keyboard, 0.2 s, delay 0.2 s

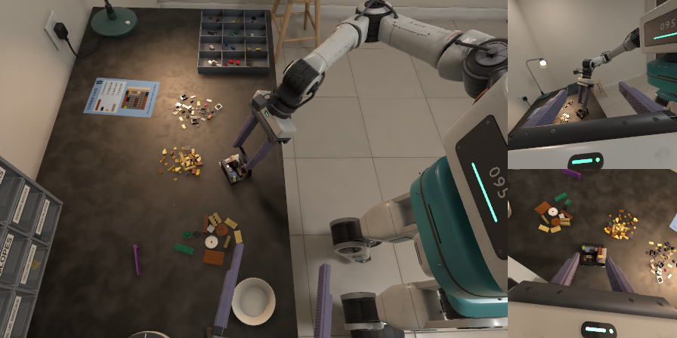R 3 709 422, -45 87 -22, -44 0 90, 63. L 64 498 100, 19 7 98, 97 11 -20, 128. Camera 1543, 4 88 47, 100 -4 0

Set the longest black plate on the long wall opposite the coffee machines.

R> f3 x10
